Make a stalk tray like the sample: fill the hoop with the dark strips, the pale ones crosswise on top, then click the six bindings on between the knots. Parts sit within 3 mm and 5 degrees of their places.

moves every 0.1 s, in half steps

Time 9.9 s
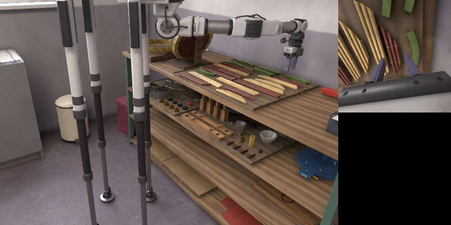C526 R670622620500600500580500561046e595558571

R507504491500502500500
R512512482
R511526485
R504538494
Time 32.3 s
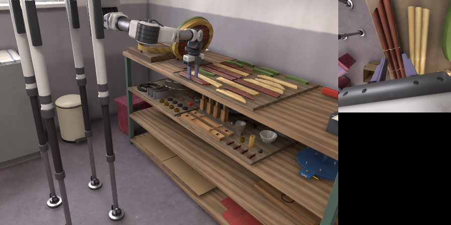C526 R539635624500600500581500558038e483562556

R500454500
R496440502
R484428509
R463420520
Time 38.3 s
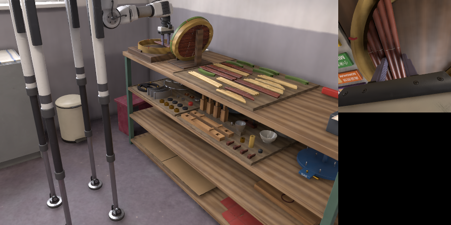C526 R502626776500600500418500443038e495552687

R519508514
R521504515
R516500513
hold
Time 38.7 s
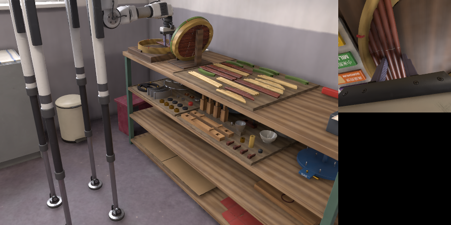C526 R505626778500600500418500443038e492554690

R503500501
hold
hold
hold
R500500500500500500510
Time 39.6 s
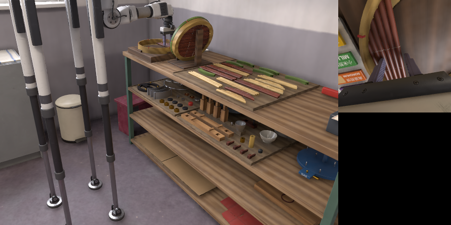C526 R506627778500600500418500443042e492554690

hold
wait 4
R500488500
R500476500
R497462499
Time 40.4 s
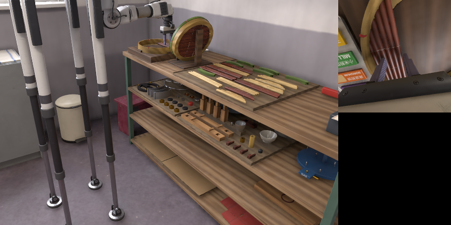C526 R506624778500600500418500443042e492553690

R494456496
R494450496
R492450492500500500504
R484448472
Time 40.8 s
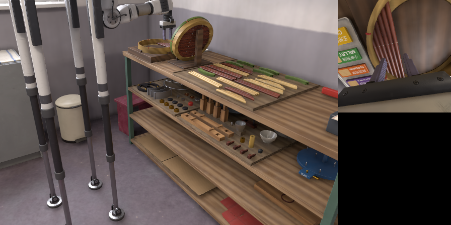C526 R504615777500600500418500443042e493548688

R473446446
R465448415
R456454393
R455460380e552456394
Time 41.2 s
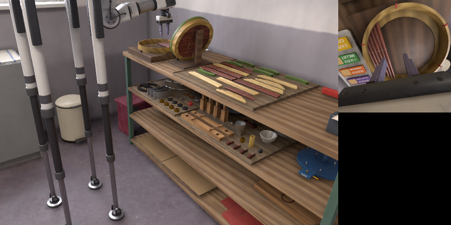C526 R498604763501600501418501443042e503538673

R456462377
R462466375
R466468371496500502500
R472470369
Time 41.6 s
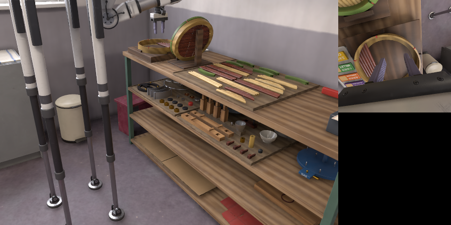C526 R490597738501600501418501443046e510529651

R478472368
R489476368e507478374
R495480366e500486368
R505484366e491492363
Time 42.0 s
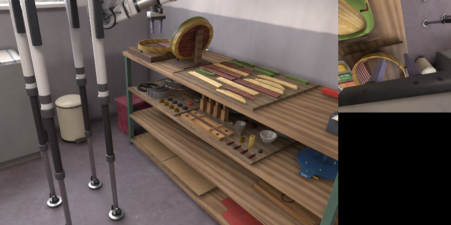C526 R487592711501600501418501443046e511524625

R512488367e483498358
R524494369e473508355
R533498370e461516358
R545502373
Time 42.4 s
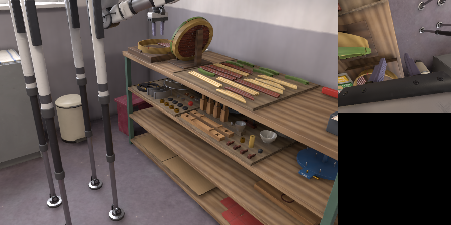C526 R491590685501600501418501443046e506524597

R553506377
R562512382
R568516388
R577522393e439542408
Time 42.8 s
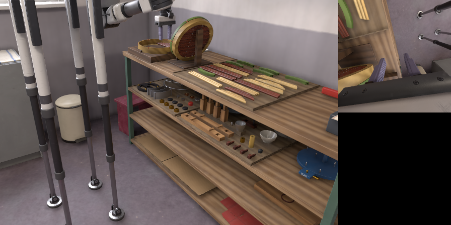C526 R502592661500600500418500443046e494530571

R583524397
R590528404
R595530409
R599534414
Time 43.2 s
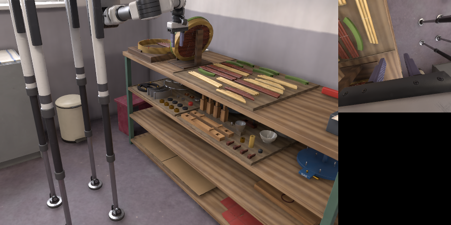C526 R520597641500600500418500443046e484538559

R602536417
R605538424
R606538431501500497500
R595536442
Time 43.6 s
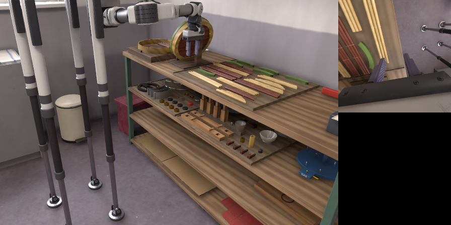C526 R540605625499600500418500443046e482544556

R580534452e516530508
R557530470
R534526484
R517514493
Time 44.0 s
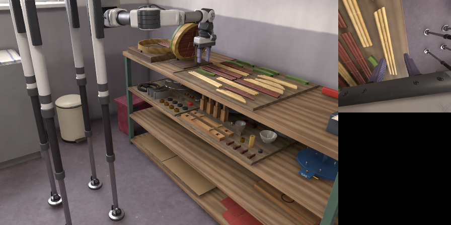C526 R552611617500600500418500443046e485548558

hold
hold
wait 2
B501499500
B504495500
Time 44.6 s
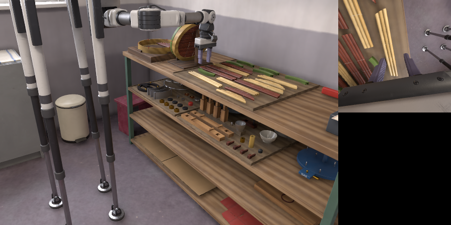C526 R553612617500600500418500443046e485549558

B509486500
B515476500
B519468500
B522465500
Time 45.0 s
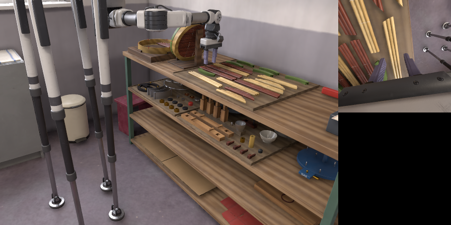C526 R562612613500600500418500443046e494549554

B522465500
B520468500
B516475500
B510485500
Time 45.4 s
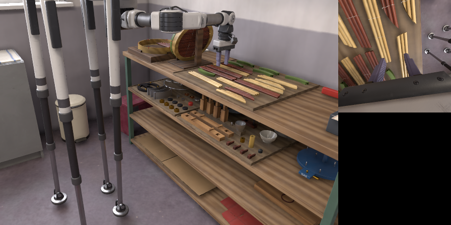C526 R576612607500600500418500443046e508549548

hold
hold
hold
hold
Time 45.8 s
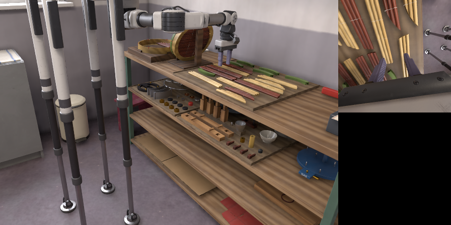C526 R577612607500600500418500443046e510549548

hold
hold
hold
R508492488
R516486472
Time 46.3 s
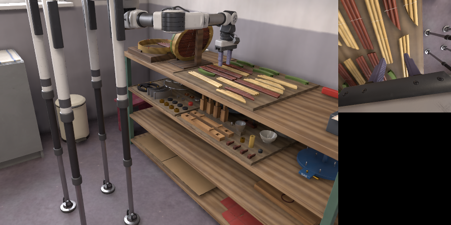C526 R578611606500600500418500443046e510549548

R533486443
R545494421
R556502404
R558510400
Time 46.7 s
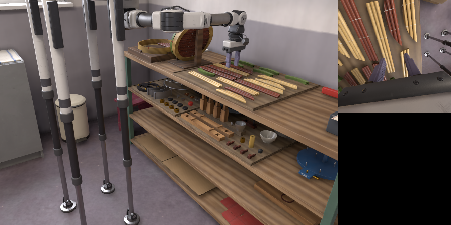C526 R586610592500600500418500443046e508548547

R554528406
R546550418
R533566443
R520568470499498498500
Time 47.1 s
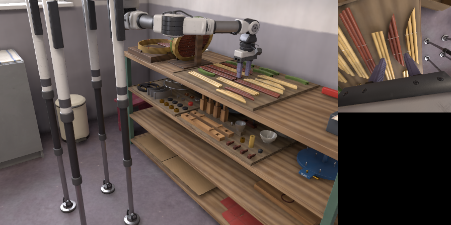C526 R595619575499600501418500443046e510553548

R509554490
R503538497
R499518498
hold
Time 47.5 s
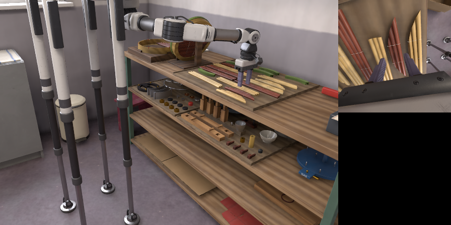C526 R596627573500600500418500442046e511558548

R501500502
hold
hold
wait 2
R498500501
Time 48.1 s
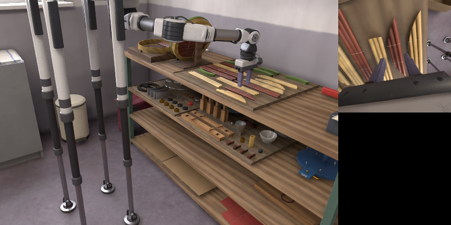C526 R596627574500600500418500442046e511558548

hold
hold
hold
R490504497
R486508497498502501500
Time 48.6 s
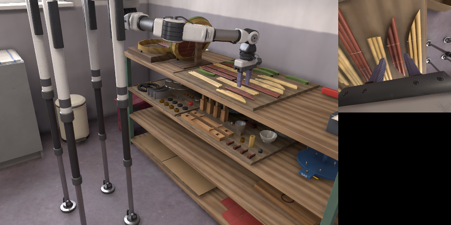C526 R595628573500600500418500443046e510558548

R488518496
R496524500
R500534500
R500536500
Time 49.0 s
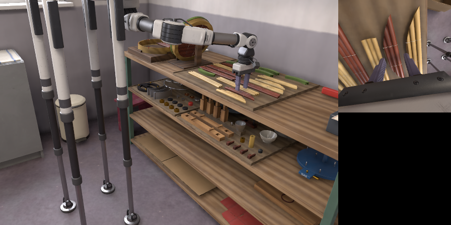C526 R594633573500600499418499443046e509560547

R500530500
R500520500
R500510500
hold
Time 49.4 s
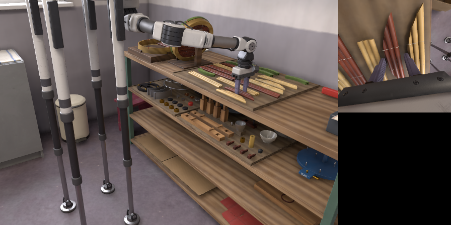C526 R594637573500600500418500443046e510562547

R497500497
R494500496
hold
R499498498
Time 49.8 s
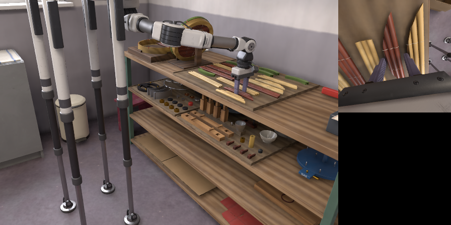C526 R593637573500600499418500443046e509562547

R500490500
R500482500
R503470503
R506464504
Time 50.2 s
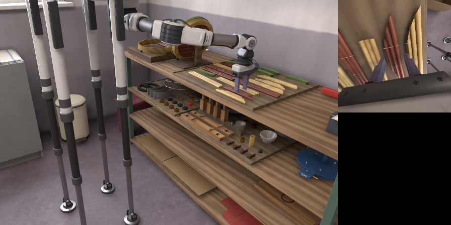C526 R593632573500600499418500443046e509560547

R506472504
hold
hold
hold
R497512499
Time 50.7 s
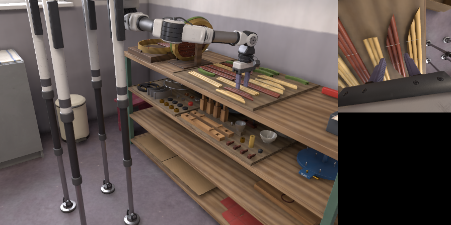C526 R594630573500600499418500443046e509558547

R497522499502500499500
R497530499
R500528500
R500524500
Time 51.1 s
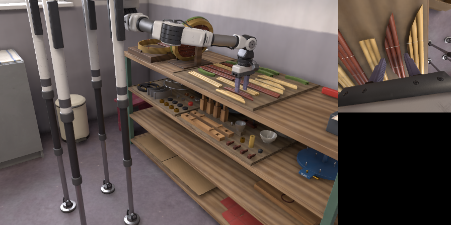C526 R594635573500600500418500443046e509561547

R500518500
hold
hold
hold
R500500500500500500483
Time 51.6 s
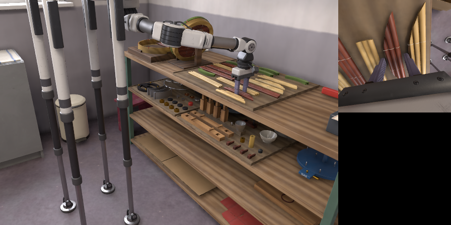C526 R594637573500600500418500443046e509562547

hold
hold
hold
hold
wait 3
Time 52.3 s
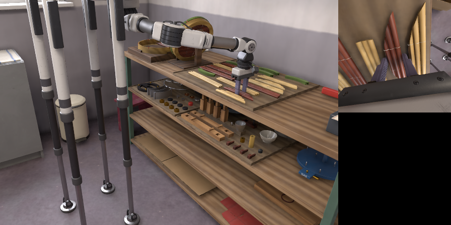C526 R594637573500600500418500443038e509562547

R500488500
R500472500e499494498
R500452500
R498440501500498500500
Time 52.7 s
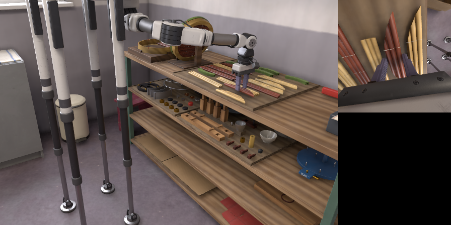C526 R594630573500600500418500443038e509561547

R488418507498490501500
R474404515501478502500
R460404523500456500500
R449418529500434500500
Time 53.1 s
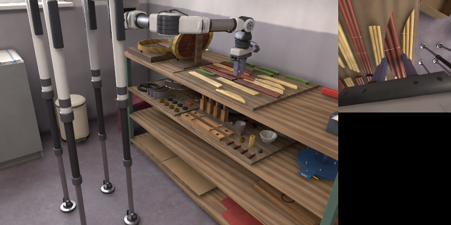C526 R588612576501600500432500427038e505551544

R445436534501422502500
R444448536501420502500
R442454539501422502500
R440458538500422500500
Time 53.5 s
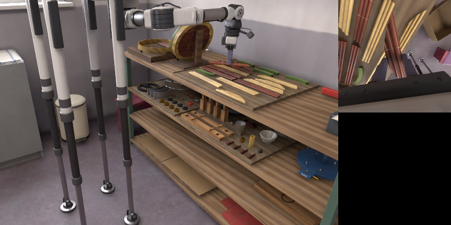C526 R576601584500600500481500402038e499545540

R439462540501420502500
R438466543501420502500
R438468545501422502500
R437470546500422500500
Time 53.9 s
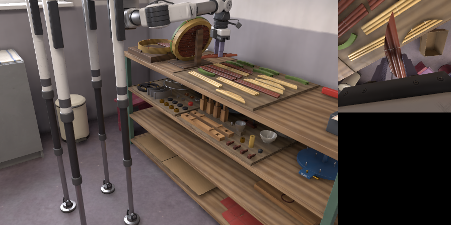C526 R564594593500600500536500407038e494542538

R437472547500422500500e489504494
R438476549501422502500
R441478550501422502500
R441478550501422502500
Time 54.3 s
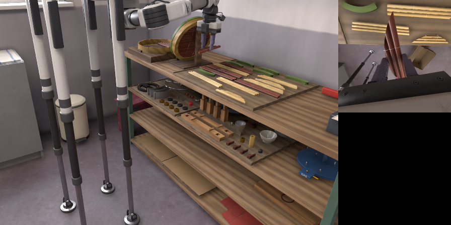C526 R552589603500600500580500439038e492543537

R439478551501422502500
R440478553500422500500e504484505
R440480555500422500500e503468507
R440482555501422502500e511476511
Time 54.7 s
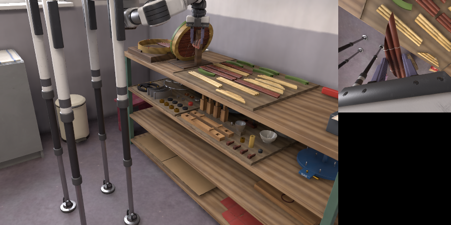C526 R540585614501600499600499490038e493539538

R441484557501422502500e522496512
R442486558501422502500
R434486570501424502500
R425486585501430502500
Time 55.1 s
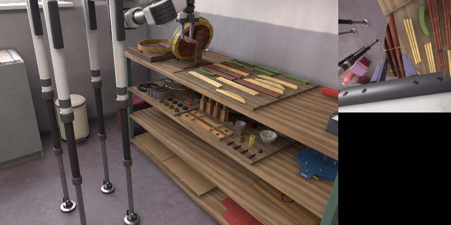C526 R527582627500600500590500543038e499539542

R414486600501452502500
R408490613501478502500
R406494623
R408500629e594442634
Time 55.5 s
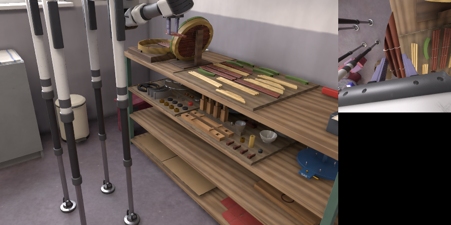C526 R509580650500600499582501557038e516530558

R413506631e587446654
R418514633
R423518633e552452680
R430522635502502499500e557508691
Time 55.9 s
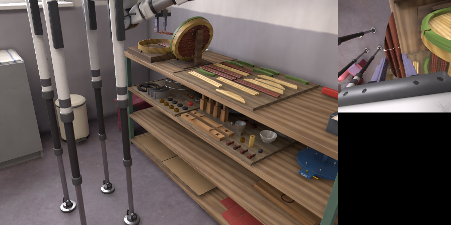C526 R492582677500600499582501558038e531519592

R435528637e554558700
R439534640e530556693
R442540643e496524679
R445544644e476514663
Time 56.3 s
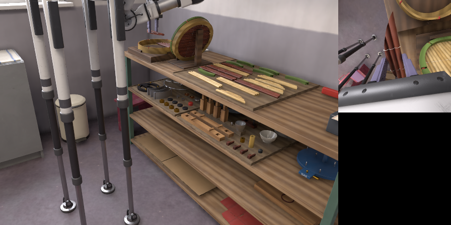C526 R480590705500600499582501558038e537527631

R449548644
R456554646
R462558645
R465560642
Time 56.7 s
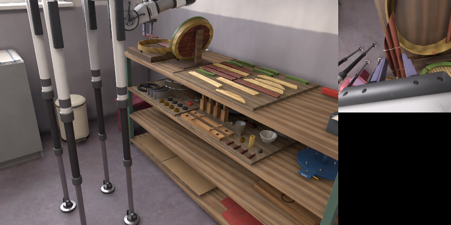C526 R471600733500600499582501558038e528532660

R471566629
R478568611
R488562572
R497552536
